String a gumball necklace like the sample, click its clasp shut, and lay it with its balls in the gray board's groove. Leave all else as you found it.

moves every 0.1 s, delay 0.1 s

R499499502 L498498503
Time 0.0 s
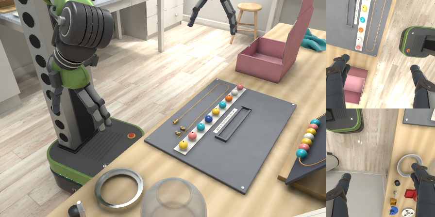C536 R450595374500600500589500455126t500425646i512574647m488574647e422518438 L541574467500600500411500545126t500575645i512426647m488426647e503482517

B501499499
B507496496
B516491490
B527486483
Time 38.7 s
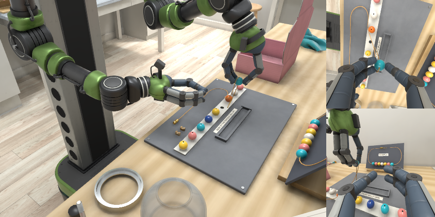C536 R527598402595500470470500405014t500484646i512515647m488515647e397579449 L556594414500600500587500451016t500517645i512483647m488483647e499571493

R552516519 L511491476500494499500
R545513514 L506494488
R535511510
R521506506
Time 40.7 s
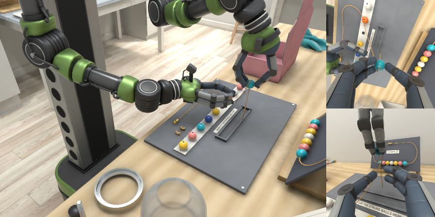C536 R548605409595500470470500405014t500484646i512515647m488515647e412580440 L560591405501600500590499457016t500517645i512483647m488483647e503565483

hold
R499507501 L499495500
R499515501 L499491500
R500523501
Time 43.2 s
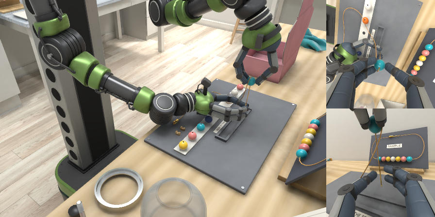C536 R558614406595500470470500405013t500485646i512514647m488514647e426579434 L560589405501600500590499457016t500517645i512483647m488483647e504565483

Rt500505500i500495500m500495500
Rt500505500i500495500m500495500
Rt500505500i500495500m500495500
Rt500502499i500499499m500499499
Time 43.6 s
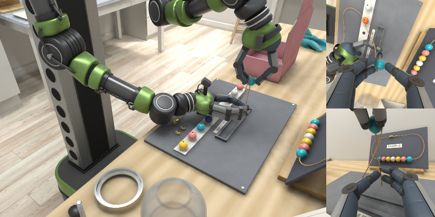C536 R558614406595500470470500405001t500491646i512509647m488509647e426579434 L560589405501600500590499457016t500517645i512483647m488483647e504565483

Rt500505497i500497498m500497498
Rt500508496i500495497m500495497
hold
Ri500494498m500494498
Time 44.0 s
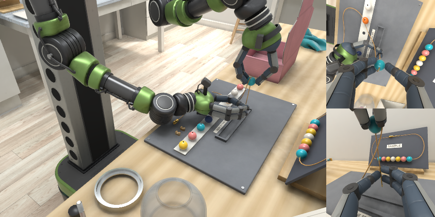C536 R558614406595500470470500405000t500493645i512508646m488508646e426579434 L560589405501600500590499457016t500517645i512483647m488483647e504565483

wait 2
L502505500
L505510499
L509516498
L511518497
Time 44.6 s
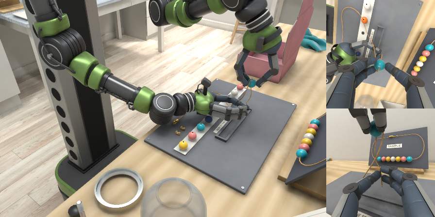C536 R558614406595500470470500405000t500493645i512508647m488508647e426579434 L561591405501600500590500457016t500517645i512483647m488483647e504565483

R499500501 L511519497
L511519497
L511519498
L511519498
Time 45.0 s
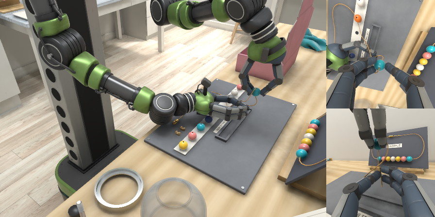C536 R558615406595500470470500405000t500493645i512508647m488508647e426579434 L565598404500600500590500457016t500517645i512483647m488483647e505564482

L511520498
L511520497
L511519497
L510518498
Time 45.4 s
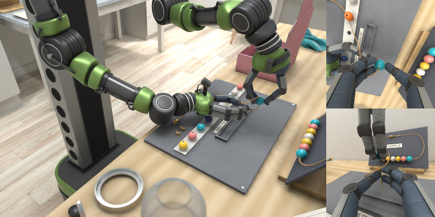C536 R558615406595500470470500405000t500493645i512508647m488508647e426579434 L569604402500600500590500457016t500517645i512483647m488483647e507563482

L507512499
hold
hold
hold
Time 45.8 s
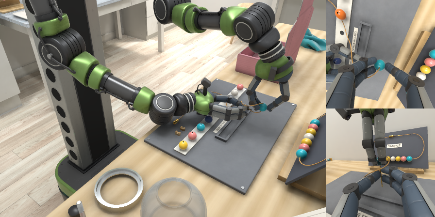C536 R558615406595500470470500405000t500493645i512508647m488508647e426579434 L572609402501600500590500457016t500517645i512483647m488483647e508562481

hold
L504502508
L508506516
L512508522
L511507522
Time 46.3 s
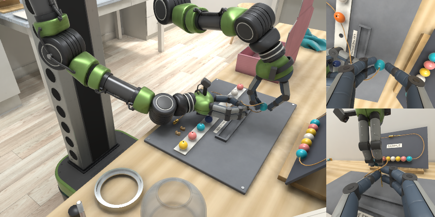C536 R558615406595500470470500405000t500493645i512508647m488508647e426579434 L573610404501600500590499457016t500517645i512483647m488483647e508563483

L508505516
hold
hold
hold
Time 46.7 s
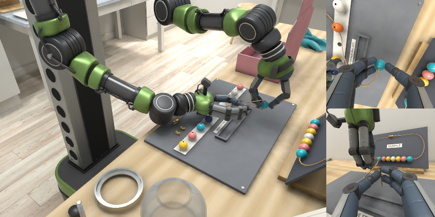C536 R558615406595500470470500405000t500493645i512508647m488508647e426579434 L576612409501600500590499457016t500517645i512483647m488483647e508565486

hold
hold
hold
hold
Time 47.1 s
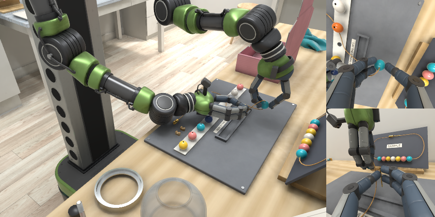C536 R558615406595500470470500405000t500493645i512508647m488508647e426579434 L576612409501600500590500457016t500517645i512483647m488483647e508565486

Lt500497499i500502499m500502499
Lt500502500i500498500m500498500
Lt500507500i500493500m500493500
Lt500509500i500492500m500492500
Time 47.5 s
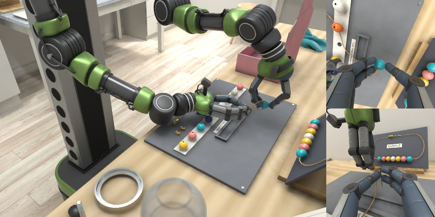C536 R558615406595500470470500405000t500493645i512508647m488508647e426579434 L576612409501600500590499457019t500518645i512482647m488482647e508565486

hold
hold
hold
hold
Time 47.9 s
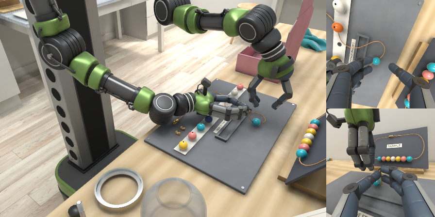C536 R558615406595500470470500405000t500493645i512508647m488508647e426579434 L576612409501600500590499457034t500526645i512475647m488475647e508565486

hold
hold
L505491501500498500500
L514478502500494500500
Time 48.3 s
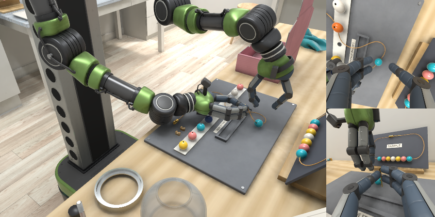C536 R558615406595500470470500405000t500493645i512508647m488508647e426579434 L576612409501600500590500457034t500526645i512475647m488475647e508565486

L525468510500490500500
L531466523500488501500
R500492502 L533472535500488501500
R501478506500499500500 L531478541500488500500
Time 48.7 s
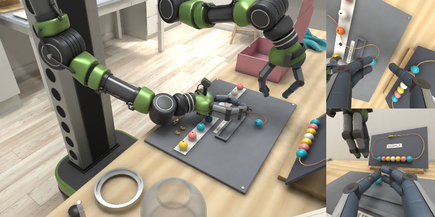C536 R558615406595500470470500405000t500493645i512508647m488508647e426579434 L584602413500600500594500467034t500526645i512475647m488475647e512562484

R503462511500497500500 L526484539500490500500
R504447515500496500500 L520489532500492500500
R504439518500495499500 L513492522500495500500
R505435520500495499500 L507496512
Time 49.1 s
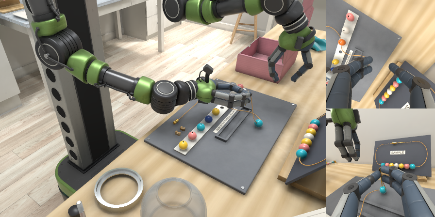C536 R559602409596501473473500404000t500493645i512508647m488508647e423579436 L593597425500600500597500477034t500526645i512475647m488475647e516562488

R506445528500495499500 L502498505
R509462541500495500500
R510486552500495500500
R510508559500495500500
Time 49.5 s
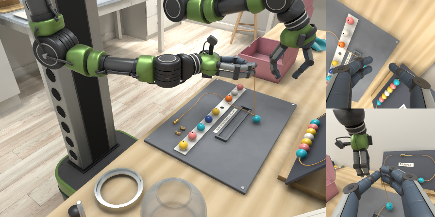C536 R562586419598500479479500402000t500493645i512508647m488508647e420580437 L594597427500600500598500479034t500526645i512475647m488475647e517562489

R510522560499495499500
R510530560499494499500
R509533559500494500500
R509535558500494500500
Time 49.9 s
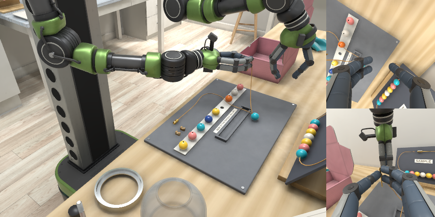C536 R566592439599500484484500401000t500493645i512508647m488508647e422580439 L594597427500600500598500479034t500526645i512475647m488475647e517562489

R507538550500495500500
R506542539500495500500
R503541524500496500500
R501534513500497500500
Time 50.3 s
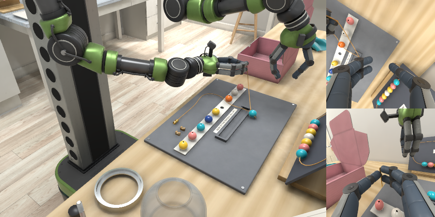C536 R569606455599500490490500401000t500493645i512508647m488508647e429579441 L594597427500600500598500479034t500526645i512475647m488475647e517562489

R500523505500498500500
R499513501
hold
hold
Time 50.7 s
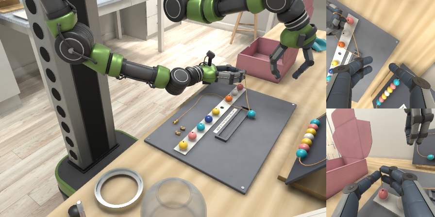C536 R569613457600499492492500400000t500493645i512508647m488508647e434577441 L594597427500600500598500479034t500526645i512475647m488475647e517562489

hold
hold
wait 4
R498502501
R498505501 L499499500
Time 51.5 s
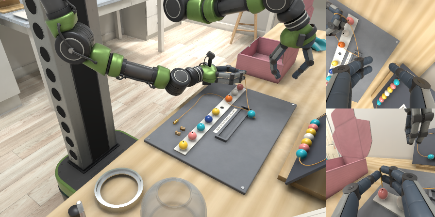C536 R569614457600500492492500400000t500493645i512508647m488508647e434577441 L594597427500600500598500479034t500526645i512475647m488475647e517562489

R498507501
R499508500
R499508500
R499509500
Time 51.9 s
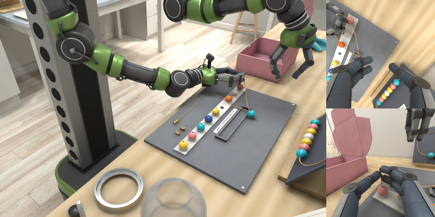C536 R569616457600500492492500400000t500493645i512508647m488508647e435577441 L594597426500600500598500479034t500526645i512475647m488475647e517562489

hold
hold
R499500500
hold
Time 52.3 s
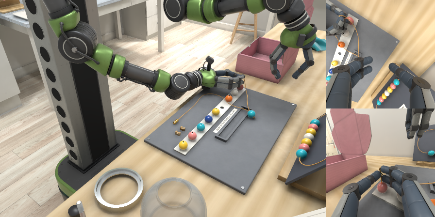C536 R569618457600500492492500400000t500493645i512508647m488508647e436577441 L594597426500600500598500479034t500526645i512475647m488475647e517562489

hold
hold
hold
hold
